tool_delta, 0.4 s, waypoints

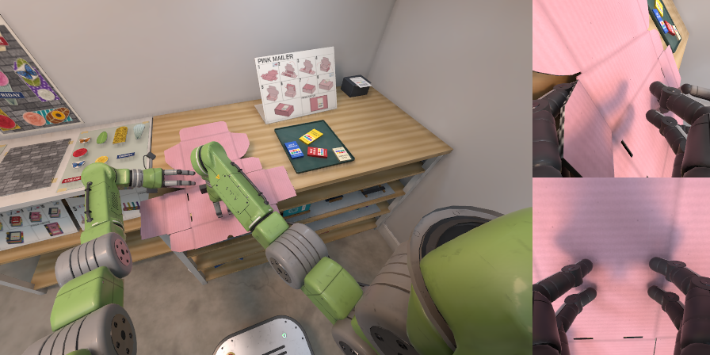R -155 630 417, -5 99 14, 32 15 -93, 60, tips 18 -38 146, 18 38 147, -18 39 147, -18 -38 146. L -291 604 501, 78 49 38, 62 -66 -43, 63, tips 18 38 146, 18 -41 147, -18 -35 146, -18 38 147. Base. Head -19 50. Camera 1469, 0 76 65, 100 0 0

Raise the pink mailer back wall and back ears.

R502501512485500500499t500500500i500499501m500499499r500499501 L484511495501499564490t500501501i500506500m500497501r500500500 B500500500 E500500
